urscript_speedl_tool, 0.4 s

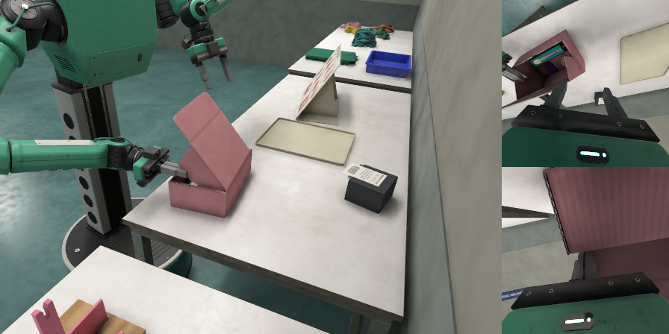R -156 506 783, 95 6 -29, 29 -2 96, 1. L -85 343 1067, 36 90 -25, 76 -13 64, 70. Base. Camera 1422, 3 52 85, 100 -5 0

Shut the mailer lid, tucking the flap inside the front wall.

speedl(in_tool([0.000, 0.000, 0.000, 0.00, 0.00, 0.00]), a=5) # right
rq_move(255) # right
speedl(in_tool([-0.072, -0.040, 0.001, 0.24, 0.24, 0.61]), a=5) # left
rq_move(92) # left
set_base([0.000, 0.000, 0.000])
